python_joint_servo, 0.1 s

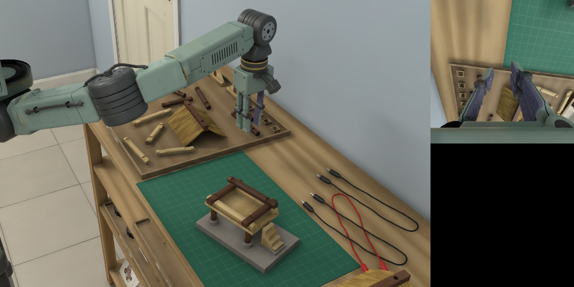R joints 63 112 -87 77 -69 97 98, 758 -216 104, -1 0 -100, -99 -14 1, 32. Torso joints 590. Base. Camera 159 -1139 779, 39 73 -56, 88 -47 1
arm.servo_j([1.101, 1.955, -1.525, 1.348, -1.205, 1.701, 1.708])
arm.gripper.move(0.032)
torso.move(0.590)
base.move(0.000, 0.000, 0.000)

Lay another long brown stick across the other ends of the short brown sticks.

arm.servo_j([0.988, 1.951, -1.557, 1.310, -1.206, 1.686, 1.809])
